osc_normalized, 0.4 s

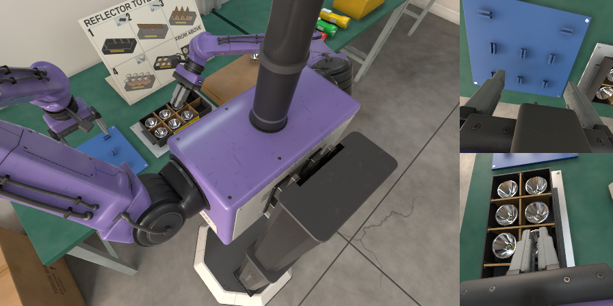R 460 -22 49, -10 70 -71, 99 14 0, 12. L 437 280 124, 0 0 -100, 5 -100 0, 94. Base. Camera -120 245 726, 38 -35 -86, -64 -76 3

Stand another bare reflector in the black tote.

[0.003, -0.002, -0.012, 0.000, 0.000, 0.000, 0.85, 0.000, 0.000, 0.000, 0.000, 0.000, 0.000, -1.00, 0.000, 0.000, 0.000]
